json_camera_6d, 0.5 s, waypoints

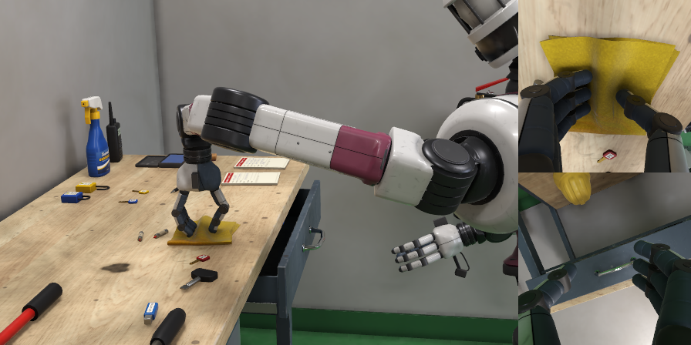R 353 208 1793, -91 37 19, -21 -1 -98, 68, tips 0 -44 145, 23 42 147, 0 42 147, -23 42 147. L -123 116 1578, 4 96 27, 100 -2 -7, 29, tips 0 23 145, 23 -23 146, 0 -24 146, -23 -24 146. Camera 1451, -4 -96 -27
{"right": {"position": [0.353, 0.208, 1.793], "rotation": [0.358, 0.929, -0.092, -0.212, -0.015, -0.977], "gripper": 0.068, "thumb": [0.000, -0.044, 0.145], "index": [0.023, 0.042, 0.147], "middle": [0.000, 0.042, 0.147], "ring": [-0.023, 0.042, 0.147]}, "left": {"position": [-0.123, 0.116, 1.578], "rotation": [0.063, -0.270, 0.961, 0.997, -0.020, -0.071], "gripper": 0.029, "thumb": [0.000, 0.023, 0.145], "index": [0.023, -0.023, 0.146], "middle": [0.000, -0.024, 0.146], "ring": [-0.023, -0.024, 0.146]}}

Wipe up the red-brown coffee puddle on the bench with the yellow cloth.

{"right": {"position": [0.352, 0.208, 1.793], "rotation": [0.359, 0.929, -0.093, -0.212, -0.016, -0.977], "gripper": 0.069, "thumb": [0.000, -0.044, 0.145], "index": [0.023, 0.043, 0.147], "middle": [0.000, 0.043, 0.147], "ring": [-0.023, 0.043, 0.147]}, "left": {"position": [-0.115, 0.106, 1.624], "rotation": [0.064, -0.272, 0.960, 0.997, -0.020, -0.072], "gripper": 0.031, "thumb": [0.000, 0.023, 0.145], "index": [0.023, -0.024, 0.146], "middle": [0.000, -0.025, 0.146], "ring": [-0.023, -0.027, 0.146]}}
